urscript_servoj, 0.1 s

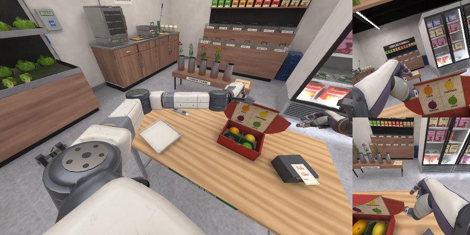R joints 74 25 -63 60 64 -43 49, 801 -107 244, 19 58 -79, 98 -14 13, 25, tips 15 19 124, 15 74 125, 7 44 74, -10 40 66, -21 39 59. L joints 72 46 -74 105 6 -56 96, 708 162 303, 66 -25 -71, -75 -24 -62, 25, tips 15 -19 124, 15 -75 125, 7 -44 73, -10 -40 64, -21 -39 57. Torso joints 673. Base. Head 43 42. Camera 111 57 630, 54 50 -67, 68 -73 0
servoj([1.2885, 0.4418, -1.0995, 1.0418, 1.1233, -0.7517, 0.8543]) # right
rq_move(189) # right
set_thumb([0.015, 0.019, 0.124]) # right
set_index([0.015, 0.074, 0.125]) # right
set_middle([0.007, 0.044, 0.074]) # right
set_ring([-0.010, 0.040, 0.066]) # right
set_little([-0.021, 0.039, 0.059]) # right
servoj([1.2554, 0.7988, -1.2860, 1.8360, 0.1123, -0.9839, 1.6671]) # left
rq_move(189) # left
set_thumb([0.015, -0.019, 0.124]) # left
set_index([0.015, -0.075, 0.125]) # left
set_middle([0.007, -0.044, 0.073]) # left
set_ring([-0.010, -0.040, 0.064]) # left
set_little([-0.021, -0.039, 0.057]) # left
set_torso([0.673])
set_base([0.000, 0.000, 0.0000])
set_head([0.7489, 0.7398])

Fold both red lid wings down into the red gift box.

servoj([1.2853, 0.4421, -1.0987, 1.0443, 1.1187, -0.7442, 0.8599]) # right
rq_move(188) # right
set_index([0.015, 0.075, 0.125]) # right
set_middle([0.007, 0.044, 0.073]) # right
set_ring([-0.010, 0.041, 0.065]) # right
set_little([-0.021, 0.039, 0.060]) # right
servoj([1.3591, 0.8597, -1.3172, 1.6679, 0.5977, -0.8006, 1.4471]) # left
rq_move(188) # left
set_middle([0.007, -0.044, 0.074]) # left
set_ring([-0.010, -0.041, 0.065]) # left
set_little([-0.021, -0.039, 0.058]) # left
